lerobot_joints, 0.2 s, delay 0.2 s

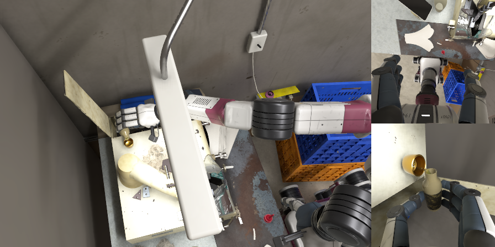R joints 116 3 -40 68 141 -36 -125, 824 -504 167, 87 -14 -47, 49 10 87, 30, tips 0 -25 145, 23 23 146, 0 23 147, -23 23 146. L joints 169 -1 45 91 -14 -73 137, 461 -13 398, 0 0 -100, 0 -100 0, 126, tips 0 76 145, 23 -74 147, 0 -74 147, -23 -74 147. Torso joints 163. Camera 725 9 1106, -11 -44 -89, -97 24 0
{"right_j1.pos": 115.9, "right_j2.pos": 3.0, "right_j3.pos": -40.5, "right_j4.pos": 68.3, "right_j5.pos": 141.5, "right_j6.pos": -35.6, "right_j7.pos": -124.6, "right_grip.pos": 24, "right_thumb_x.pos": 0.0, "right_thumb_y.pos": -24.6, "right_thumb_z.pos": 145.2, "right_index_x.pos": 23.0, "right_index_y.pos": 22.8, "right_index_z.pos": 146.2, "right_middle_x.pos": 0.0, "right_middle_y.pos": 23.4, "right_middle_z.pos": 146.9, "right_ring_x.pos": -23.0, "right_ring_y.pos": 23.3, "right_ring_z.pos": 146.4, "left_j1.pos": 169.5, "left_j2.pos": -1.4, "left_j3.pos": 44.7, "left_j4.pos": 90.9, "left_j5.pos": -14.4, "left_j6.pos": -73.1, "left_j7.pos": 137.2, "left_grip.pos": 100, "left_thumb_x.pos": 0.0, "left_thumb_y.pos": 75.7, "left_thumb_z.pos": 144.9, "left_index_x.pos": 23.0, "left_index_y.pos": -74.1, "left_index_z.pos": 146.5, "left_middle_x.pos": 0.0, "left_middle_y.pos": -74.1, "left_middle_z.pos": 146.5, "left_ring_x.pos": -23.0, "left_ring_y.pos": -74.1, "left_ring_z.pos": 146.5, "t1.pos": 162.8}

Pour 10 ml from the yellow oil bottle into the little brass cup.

{"right_j1.pos": 115.5, "right_j2.pos": 1.9, "right_j3.pos": -41.5, "right_j4.pos": 69.0, "right_j5.pos": 144.2, "right_j6.pos": -35.8, "right_j7.pos": -127.0, "right_grip.pos": 13, "right_thumb_x.pos": 0.0, "right_thumb_y.pos": -12.4, "right_thumb_z.pos": 141.6, "right_index_x.pos": 23.0, "right_index_y.pos": 18.0, "right_index_z.pos": 145.4, "right_middle_x.pos": 0.0, "right_middle_y.pos": 16.4, "right_middle_z.pos": 145.0, "right_ring_x.pos": -23.0, "right_ring_y.pos": 18.0, "right_ring_z.pos": 145.3, "left_j1.pos": 169.5, "left_j2.pos": -1.4, "left_j3.pos": 44.7, "left_j4.pos": 90.9, "left_j5.pos": -14.4, "left_j6.pos": -73.1, "left_j7.pos": 137.2, "left_grip.pos": 100, "left_thumb_x.pos": 0.0, "left_thumb_y.pos": 75.7, "left_thumb_z.pos": 144.9, "left_index_x.pos": 23.0, "left_index_y.pos": -74.1, "left_index_z.pos": 146.5, "left_middle_x.pos": 0.0, "left_middle_y.pos": -74.1, "left_middle_z.pos": 146.5, "left_ring_x.pos": -23.0, "left_ring_y.pos": -74.1, "left_ring_z.pos": 146.5, "t1.pos": 162.8}
